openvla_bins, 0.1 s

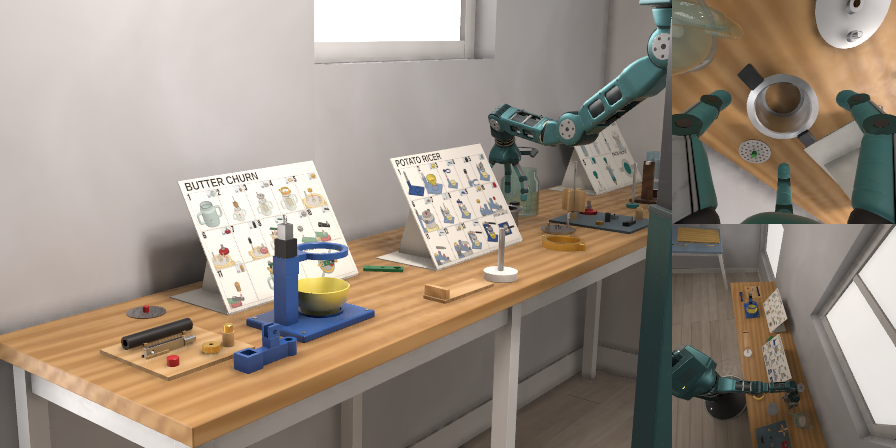R 503 -93 2638, 0 98 21, -35 20 -92, 133, tips 0 -75 152, 65 37 153, -65 37 153. Base. Camera 567, 0 -98 -21

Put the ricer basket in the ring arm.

129 136 130 128 128 128 230 128 128 128 128 128 128 128 128 128 128 128 128
